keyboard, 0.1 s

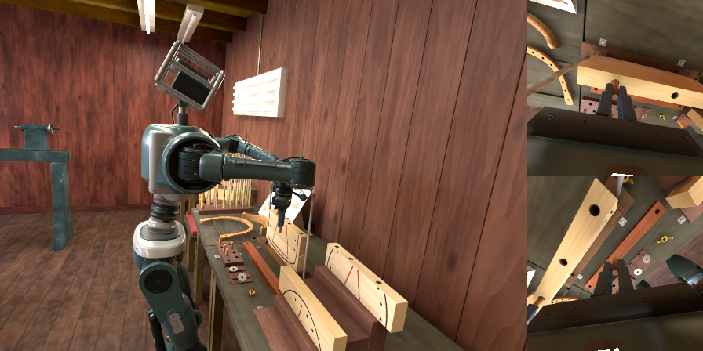R 108 420 1132, -1 100 1, -29 0 -96, 11. L 107 412 1346, 0 100 0, 35 0 -94, 11. Base. Camera 653, 2 19 98, 100 -8 0

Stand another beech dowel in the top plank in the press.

R> d18 r10 s4 e4 x11 L> x11
